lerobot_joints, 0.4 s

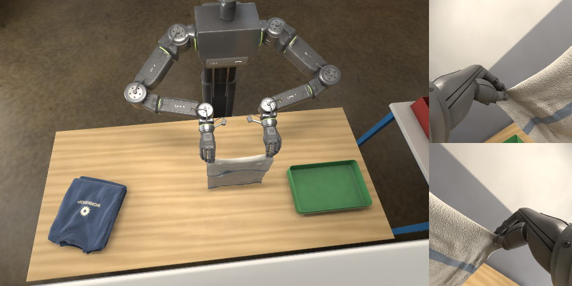R joints 70 44 -88 120 -4 -77 89, 581 -118 367, 62 -2 -79, 79 -1 62, 0, tips 13 32 104, 18 44 106, 3 43 107, -11 38 102, -24 40 92. L joints 74 46 -92 121 -3 -74 92, 580 121 368, 62 -1 -79, -79 1 -62, 0, tips 13 -33 106, 19 -45 106, 5 -46 107, -10 -38 103, -23 -40 92. Torso joints 892. Base. Camera 967 -158 1320, -44 6 -90, 10 99 1
{"right_j1.pos": 70.0, "right_j2.pos": 43.9, "right_j3.pos": -87.6, "right_j4.pos": 120.1, "right_j5.pos": -3.9, "right_j6.pos": -77.3, "right_j7.pos": 89.3, "right_grip.pos": 0, "right_thumb_x.pos": 12.7, "right_thumb_y.pos": 31.7, "right_thumb_z.pos": 104.3, "right_index_x.pos": 18.1, "right_index_y.pos": 43.5, "right_index_z.pos": 105.9, "right_middle_x.pos": 3.3, "right_middle_y.pos": 43.4, "right_middle_z.pos": 106.9, "right_ring_x.pos": -10.7, "right_ring_y.pos": 38.3, "right_ring_z.pos": 102.1, "right_little_x.pos": -23.6, "right_little_y.pos": 40.0, "right_little_z.pos": 91.7, "left_j1.pos": 73.6, "left_j2.pos": 45.9, "left_j3.pos": -91.7, "left_j4.pos": 120.9, "left_j5.pos": -3.1, "left_j6.pos": -74.3, "left_j7.pos": 91.9, "left_grip.pos": 0, "left_thumb_x.pos": 12.7, "left_thumb_y.pos": -33.0, "left_thumb_z.pos": 105.8, "left_index_x.pos": 18.7, "left_index_y.pos": -45.2, "left_index_z.pos": 106.4, "left_middle_x.pos": 5.0, "left_middle_y.pos": -46.0, "left_middle_z.pos": 107.4, "left_ring_x.pos": -10.2, "left_ring_y.pos": -38.3, "left_ring_z.pos": 102.6, "left_little_x.pos": -23.3, "left_little_y.pos": -39.5, "left_little_z.pos": 91.7, "t1.pos": 891.9, "forward.pos": 0.0, "left.pos": 0.0, "turn_left.pos": 0.0}

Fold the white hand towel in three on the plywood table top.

{"right_j1.pos": 70.0, "right_j2.pos": 43.9, "right_j3.pos": -87.6, "right_j4.pos": 120.1, "right_j5.pos": -3.9, "right_j6.pos": -77.3, "right_j7.pos": 89.3, "right_grip.pos": 0, "right_thumb_x.pos": 18.3, "right_thumb_y.pos": 68.5, "right_thumb_z.pos": 81.2, "right_index_x.pos": 15.3, "right_index_y.pos": 19.4, "right_index_z.pos": 92.6, "right_middle_x.pos": 4.1, "right_middle_y.pos": 29.1, "right_middle_z.pos": 99.0, "right_ring_x.pos": -10.6, "right_ring_y.pos": 38.6, "right_ring_z.pos": 102.3, "right_little_x.pos": -23.5, "right_little_y.pos": 40.7, "right_little_z.pos": 91.6, "left_j1.pos": 73.6, "left_j2.pos": 45.9, "left_j3.pos": -91.7, "left_j4.pos": 120.9, "left_j5.pos": -3.1, "left_j6.pos": -74.3, "left_j7.pos": 92.0, "left_grip.pos": 0, "left_thumb_x.pos": 18.7, "left_thumb_y.pos": -75.8, "left_thumb_z.pos": 79.3, "left_index_x.pos": 14.8, "left_index_y.pos": -20.4, "left_index_z.pos": 93.1, "left_middle_x.pos": 4.1, "left_middle_y.pos": -30.2, "left_middle_z.pos": 98.7, "left_ring_x.pos": -10.2, "left_ring_y.pos": -38.8, "left_ring_z.pos": 102.4, "left_little_x.pos": -23.2, "left_little_y.pos": -40.3, "left_little_z.pos": 91.7, "t1.pos": 891.9, "forward.pos": -0.1, "left.pos": 0.1, "turn_left.pos": 0.0}
